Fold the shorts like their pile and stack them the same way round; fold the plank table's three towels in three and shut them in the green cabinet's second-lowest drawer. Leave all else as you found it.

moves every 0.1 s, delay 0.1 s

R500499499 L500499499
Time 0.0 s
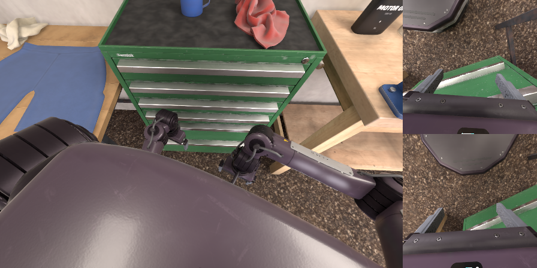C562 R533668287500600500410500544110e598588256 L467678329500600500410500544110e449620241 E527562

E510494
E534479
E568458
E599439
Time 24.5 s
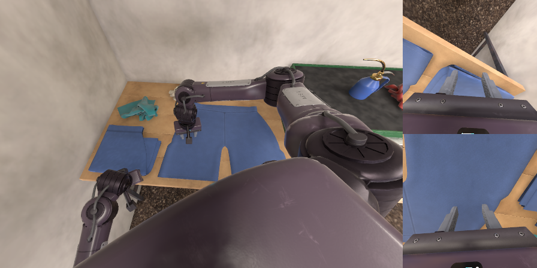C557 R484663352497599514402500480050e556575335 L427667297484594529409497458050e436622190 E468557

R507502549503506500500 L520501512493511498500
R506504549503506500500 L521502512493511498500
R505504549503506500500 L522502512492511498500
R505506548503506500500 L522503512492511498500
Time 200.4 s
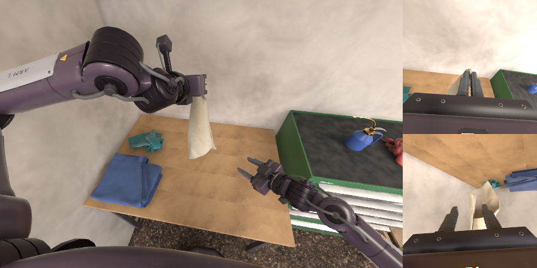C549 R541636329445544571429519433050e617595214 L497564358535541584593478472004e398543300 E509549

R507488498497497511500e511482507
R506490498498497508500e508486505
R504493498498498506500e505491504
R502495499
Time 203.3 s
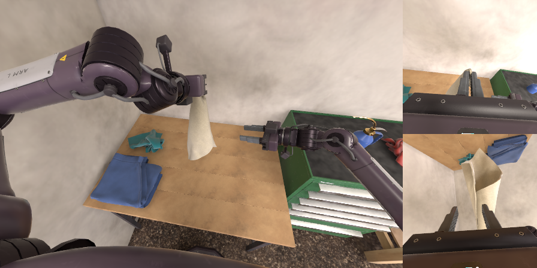C549 R539615353413532539459500409050e614592251 L497564357535541584594478472004e398542300 E509549

hold
hold
hold
hold
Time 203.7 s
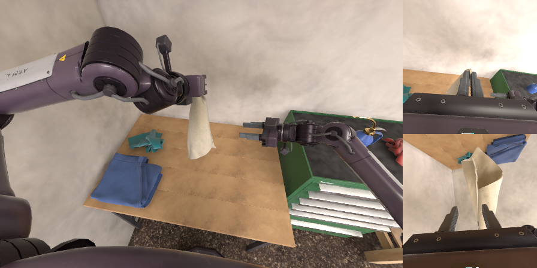C549 R538614354413532538460500408050e613592253 L497564357535541584593478472004e398542300 E509549

hold
hold
hold
hold
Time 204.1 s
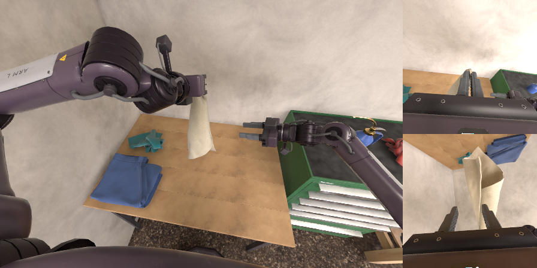C549 R538615354413532538460500408050e614592253 L497564357535541584593478472004e398542300 E509549

hold
hold
hold
hold
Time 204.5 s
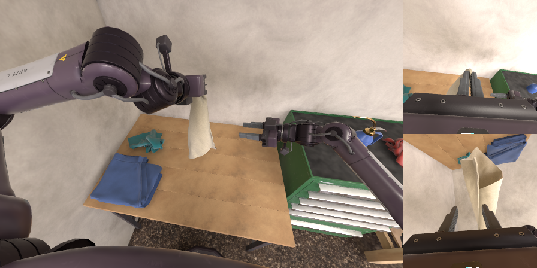C549 R538614354413532538460500408050e613592253 L497564357535541584593478472004e398542300 E509549

hold
hold
hold
hold
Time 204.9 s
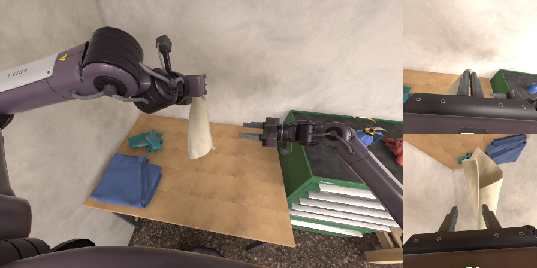C549 R538614354413532538460500408050e614592253 L497564357535541584593478472004e398542300 E509549

hold
hold
hold
hold
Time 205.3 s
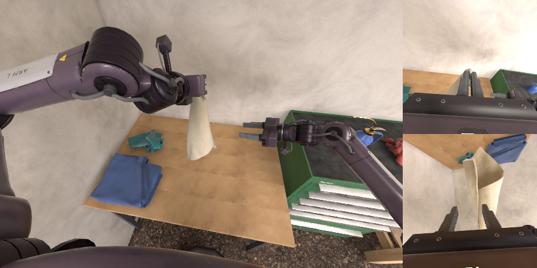C549 R538614354413532538460500408050e614592253 L497564357535541584593478472004e398542300 E509549

hold
hold
hold
hold
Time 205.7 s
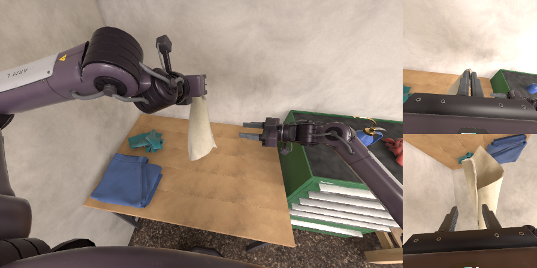C549 R538614354413532538460500408050e614592253 L497564357535541584593478472004e398542300 E509549

hold
hold
hold
R497513497500502500510
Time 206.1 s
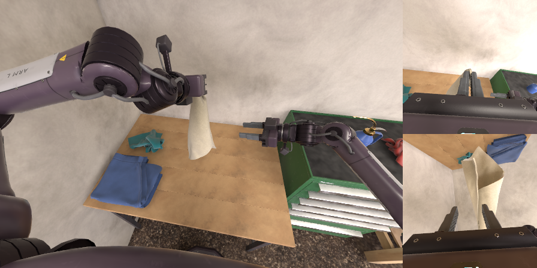C549 R538614354413532538460500408050e614592253 L497564357535541584593478472004e398542300 E509549

R495527495500503500500
R493535494500504500500
R493539494501506500500
R492542493501506500500
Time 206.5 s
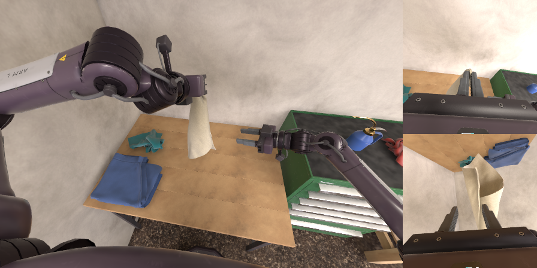C549 R537625353415532541456499410052e612596250 L497564357535541584593478472004e398542300 E509549

R493541493500506500500
R494536494500505500500
R495530495500504500500
R497517496500503500500
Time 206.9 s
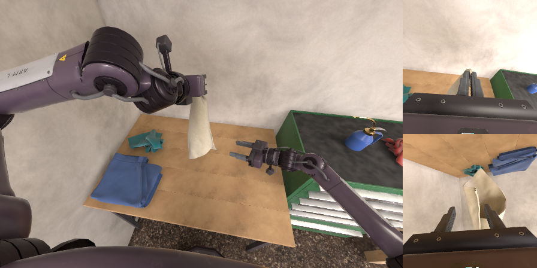C549 R534643351418531549449500414060e608603245 L497564357535541584593478472004e398542300 E509549

hold
hold
R500499499
hold
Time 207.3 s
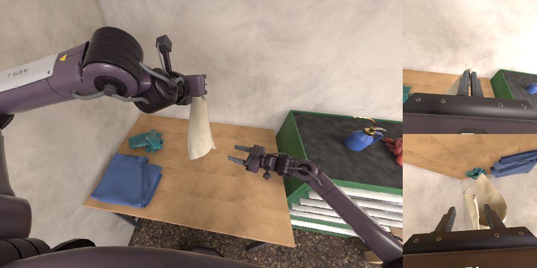C549 R533647350420531551447500415060e607605243 L497564357535541584593478472004e398542300 E509549

hold
hold
hold
hold
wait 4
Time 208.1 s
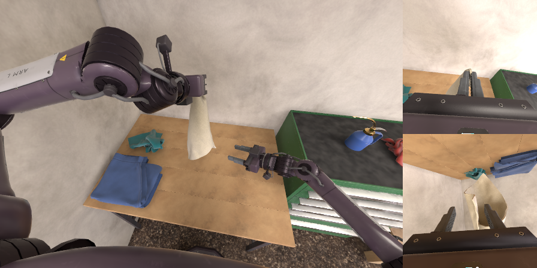C549 R533647350420531551447500415060e607605243 L497564357535541584593478472004e398542300 E509549

hold
hold
hold
hold
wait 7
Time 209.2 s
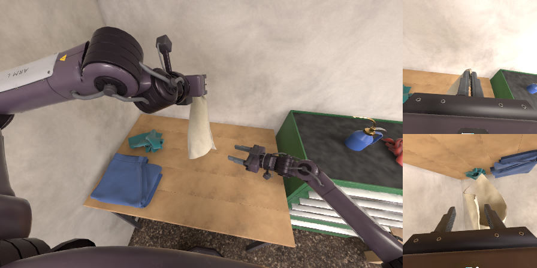C549 R533647350420531551447500415060e607605243 L497564357535541584593478472004e398542300 E509549

hold
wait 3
R496499497501502500500
R493499495501504500500
R490499494501505501500
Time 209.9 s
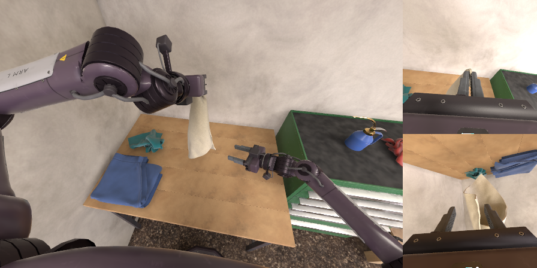C549 R532647350420531552446500416060e607605242 L497564357535541584593478472004e398542300 E509549

R488499494502507502500
R486499496502508502500
R486499499502509502500
R485499502502509502500
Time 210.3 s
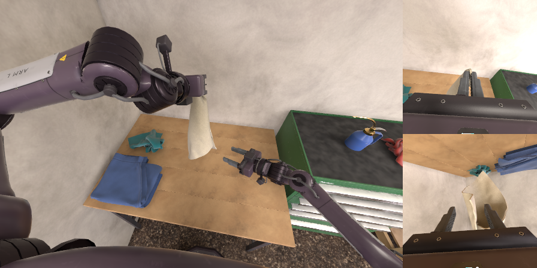C549 R528647348425528560438500422060e605608237 L497564357535541584593478472004e398542300 E509549

R485500503502509502500
R485500505502509502500
R486501506502509501500
R486500508501508501500
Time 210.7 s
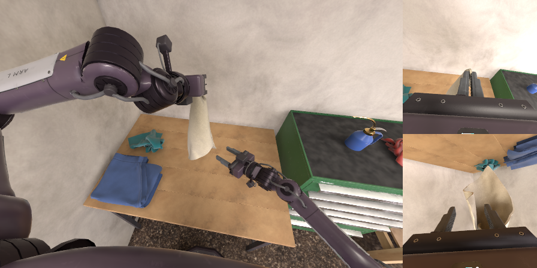C549 R521647350433524570427500431060e599614233 L497564358535541584593478472004e398542300 E509549

R486500510501507501500
R485501513501505501500
R484502515
R485503518
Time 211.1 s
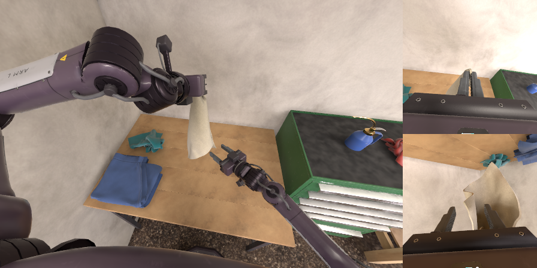C549 R515648355440522577421500439060e591619235 L497564358535541584593478472004e399543300 E509549

R487503519
R489502516
R492501511
R496500505
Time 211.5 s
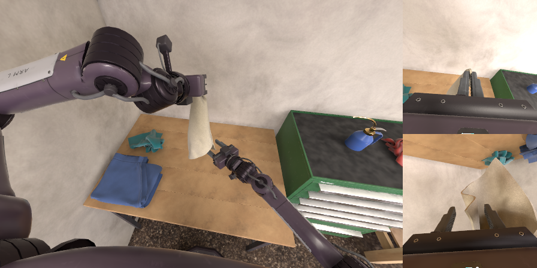C549 R509649363441522577421500439060e584620242 L497564357535541584593478472004e399542300 E509549

hold
hold
hold
hold
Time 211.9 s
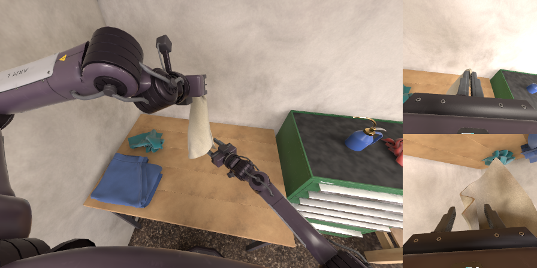C549 R507650365441522577421500439060e583620244 L497564357535541584593478472004e399542300 E509549

hold
R501499499
R501498499
R501498499
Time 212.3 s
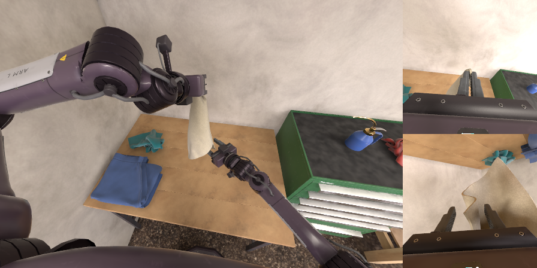C549 R508650365441522577421500439060e583620244 L497564357535541584593478472004e399542300 E509549

hold
hold
hold
hold
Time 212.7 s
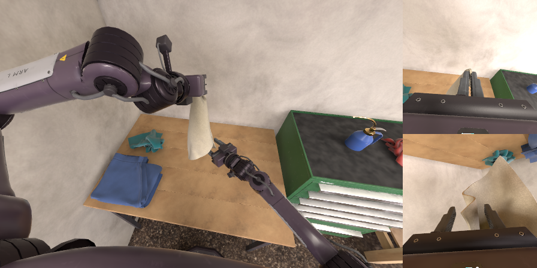C549 R508649365441522577421500439060e583620244 L497564357535541584593478472004e399542300 E509549

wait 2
R500499499500500500460
R500499499500500500460
R501499499500500500460
hold
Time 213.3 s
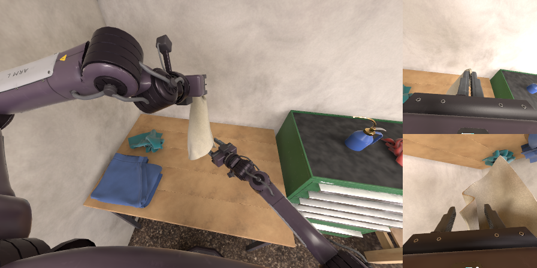C549 R508649365441522577421500439060e583620244 L497564357535541584593478472004e399542300 E509549

hold
R500499498501500500460
R500499498501500500470
hold
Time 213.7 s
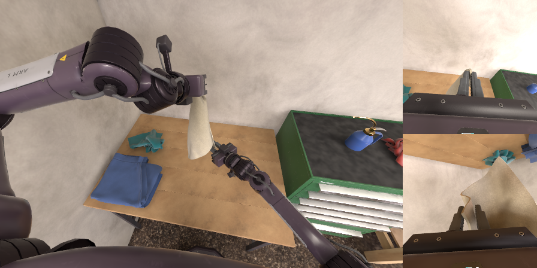C549 R508649365441522578421501439020e583620244 L497564357535541584593478472004e399542300 E509549

hold
hold
hold
hold
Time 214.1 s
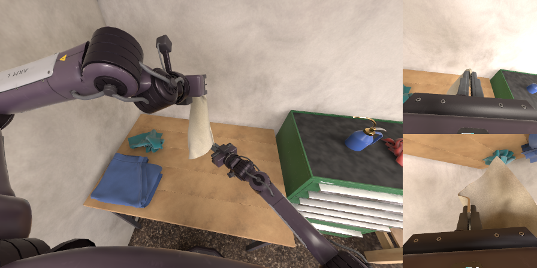C549 R508649365441522578421501439003e583620244 L497564357535541584593478472004e399542300 E509549

hold
hold
hold
hold
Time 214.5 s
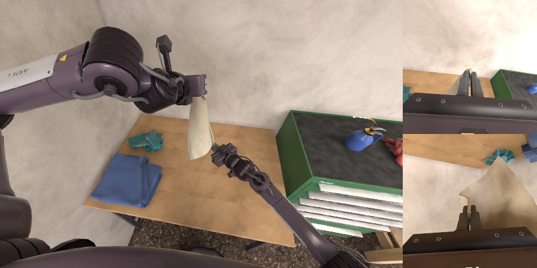C549 R508649365441522578421501439003e583620244 L497564357535541584593478472004e399542300 E509549

hold
hold
hold
hold
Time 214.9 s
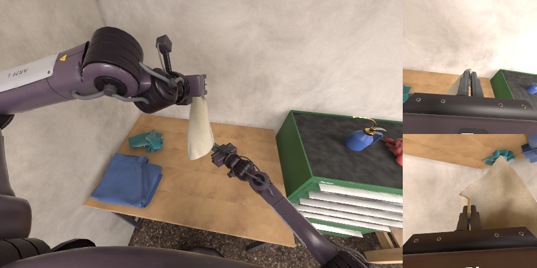C549 R508649365441522578421501439003e583620244 L497564357535541584593478472004e399542300 E509549

hold
hold
hold
B501499502
B504492511
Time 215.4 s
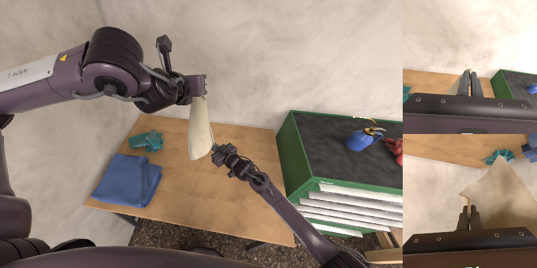C549 R508649365441522578421501439003e583620244 L497564357535541584593478472004e399542300 E509549

B511482528
B519471545
B524463556
R504501502 B526460561
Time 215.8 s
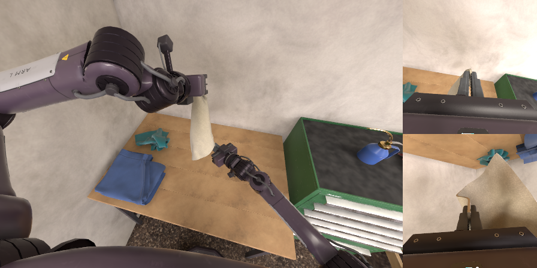C548 R509649366441522578420501439003e583620242 L498564358535541584593478472004e400543303 E509549

B526461560
B522466552
B516476539
B508487522
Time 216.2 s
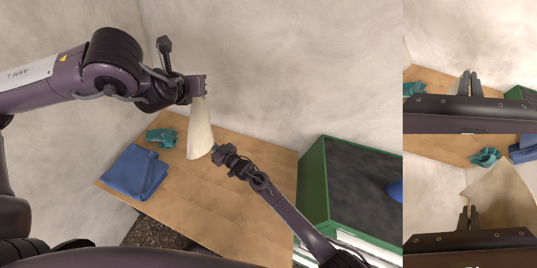C549 R507650365441521578421500439003e580620242 L496565357535541584594479472004e396543300 E509549

hold
hold
hold
hold
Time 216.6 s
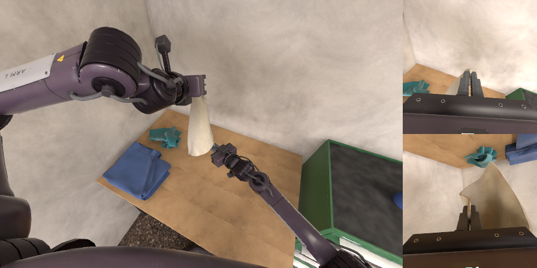C549 R508649365441521578421501439003e584620244 L497564357535541584593478472004e399542300 E509549

hold
hold
hold
hold
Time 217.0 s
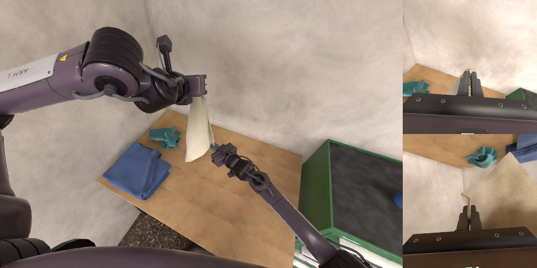C549 R508650365441522578420500439003e583620244 L497565357535541584593478472004e398543300 E509549

hold
hold
hold
hold
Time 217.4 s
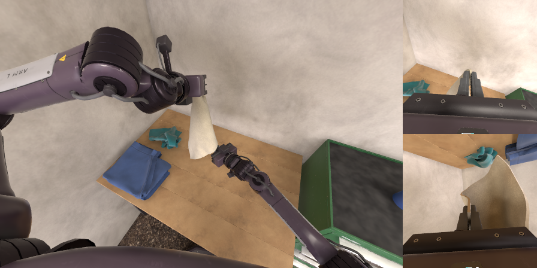C549 R508649365441522578420501439003e583620244 L497564357535541584593478472004e399543300 E509549

hold
hold
hold
hold
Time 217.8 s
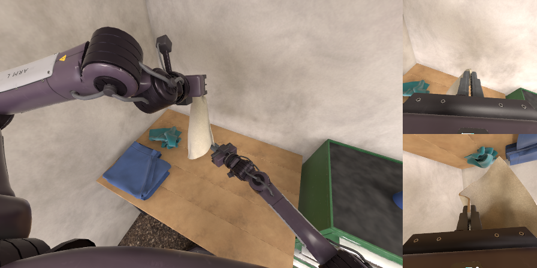C549 R508649365441522578420501439003e583620244 L497564357535541584593478472004e398543300 E509549

hold
hold
hold
hold
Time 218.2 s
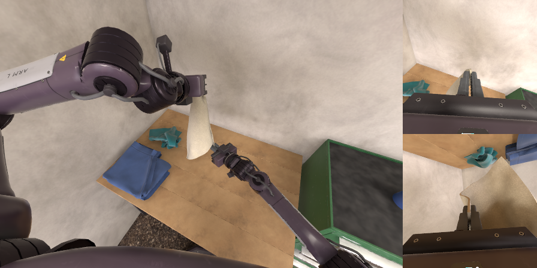C549 R508649365441522578420501439003e583620244 L497564357535541584593478472004e398543300 E509549

hold
hold
hold
hold
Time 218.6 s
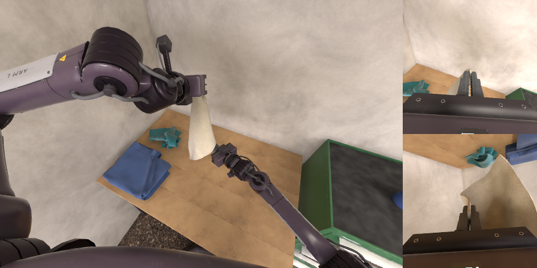C549 R508649365441522578420501439003e583620244 L497564357535541584593478472004e398543300 E509549

hold
hold
hold
hold
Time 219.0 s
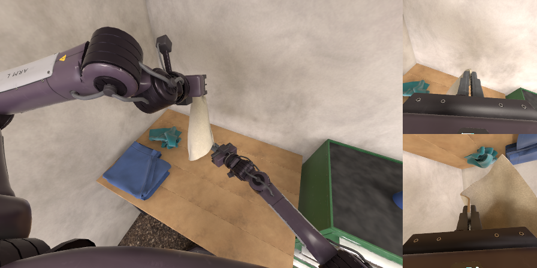C549 R508649365441522578420501439003e583620244 L497564357535541584593478472004e398543300 E509549

hold
hold
hold
hold
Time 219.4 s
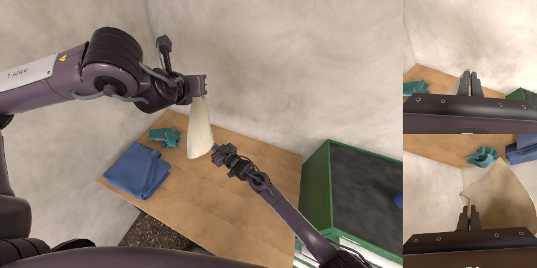C549 R508649365441522578420501439003e583620244 L497564357535541584593478472004e398543300 E509549

hold
hold
hold
R501498500500499498500 L499502497500500501500
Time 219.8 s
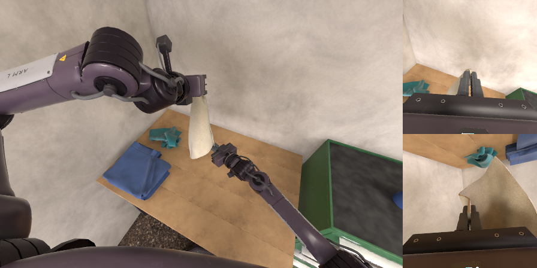C549 R508649365441522578420501439003e583620244 L497564357535541584593478472004e398543300 E509549

R502496501500497496500 L498505496499501502500
R503495502501495495500 L497507496499502503500
R503495502501494494500 L497508495499503504500
R505494503500494492500 L496510494499503505500
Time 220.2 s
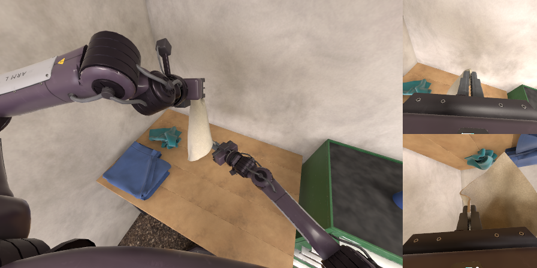C549 R509648366439525575424506436003e585619246 L496567357536543583593481470004e397543299 E509549

R505493503500493490500 L494512494499503505500
R505492504501491489500 L493514493498504506500
R506492504501491488500 L493515493498505507500
R506492505500491488500 L493516492498505507500
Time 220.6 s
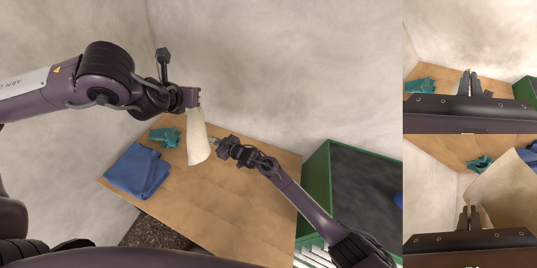C549 R511645368435534568433517427003e589614252 L493573354537548580593488465004e394545296 E509549

R507492505500490488500 L492516492498504507500
R507491505500490488500 L492516492498505507500
R507491505501490488500 L492516493498505507500
R507491504501490487500 L492516492498505507500
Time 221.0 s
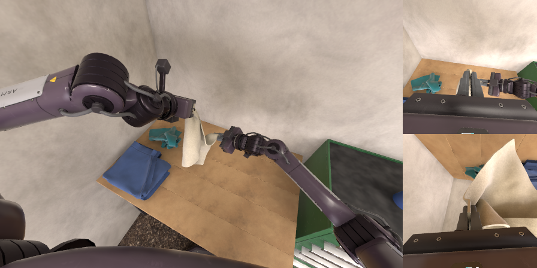C549 R513642371433546559449529419003e593607261 L489581352537555575591496458004e390547293 E509549

R507492504500491487500 L492516492498505507500
R508491505500491488500 L492516493498505506500
R507491505501490488500 L492516493498505506500
R507491505501490488500 L492515492498505507500
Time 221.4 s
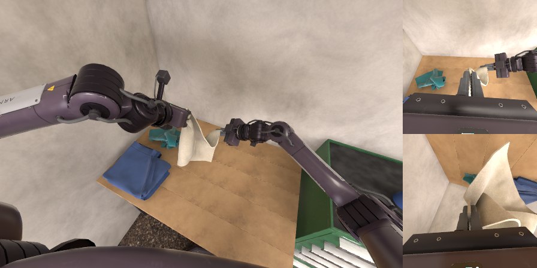C549 R517639374435558550467538413003e595599270 L486588349537561571587504452004e387550289 E509549

R508492504500491487500 L493515492498505507500
R508491504500491487500 L493516492498505507500
R508491505501490488500 L492516492499504507500
R508491505501490488500 L492516492499504507500
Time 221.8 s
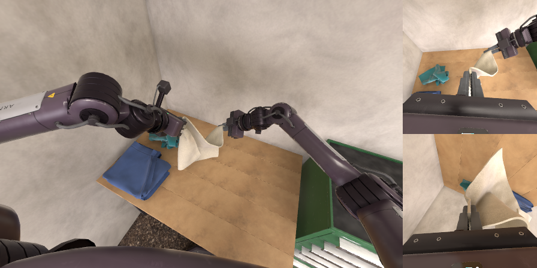C549 R520635376441569541488543410003e593590279 L482596346535567566583511445004e385551287 E509549

R508490505501491488500 L492516493498505507500
R509491505500491487500 L492515493498505507500e498500497
R509491504500490487500 L491515493498505507500e498500497
R509490504501490488500 L492516492498505507500e498501499
